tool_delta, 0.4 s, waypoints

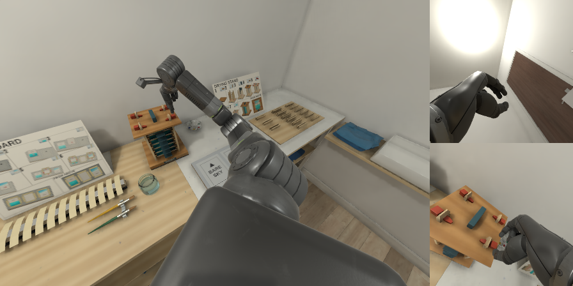R -209 368 584, 0 100 0, -50 0 86, 20, tips 15 22 125, 16 70 126, 6 44 74, -10 40 66, -22 39 60. L -640 462 -353, -96 0 28, -4 99 -15, 13, tips 15 -33 124, 24 -61 126, 6 -61 125, -10 -40 66, -22 -39 60. Base. Head -63 46. Camera 667, 0 72 70, 100 0 0

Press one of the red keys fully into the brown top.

R500500500500501501488t501510498i501489498m500500498r500501497l501501497 L500500500500500500499t500500500i500499500m500500500r500500500l500500500 B499500500
